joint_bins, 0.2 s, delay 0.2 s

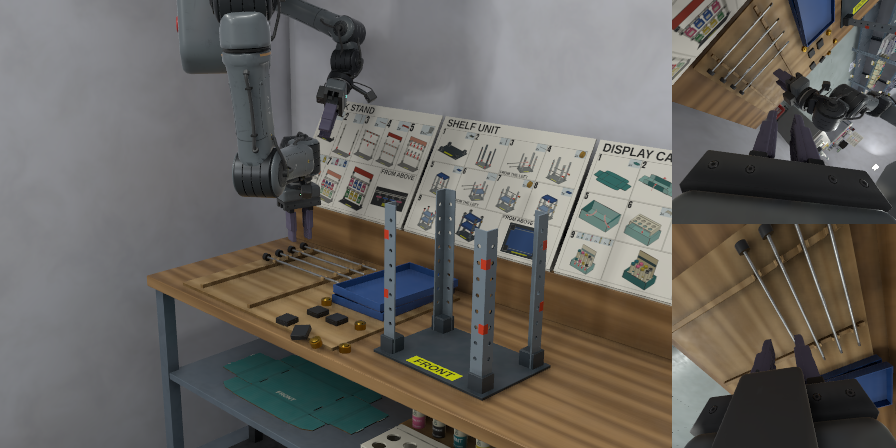R joints 2 -1 -70 89 -30 -89 -11, 148 137 113, 2 2 -100, 93 36 2, 30. L joints 12 88 -36 126 -67 26 -66, 223 295 339, -32 -59 -74, -7 -77 64, 22. Torso joints 706. Base. Camera 76 -1937 754, 7 96 -28, 100 -8 -1

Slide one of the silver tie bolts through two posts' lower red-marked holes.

129 128 128 127 126 129 130 81 119 126 138 127 127 127 127 59 128 128 128 128
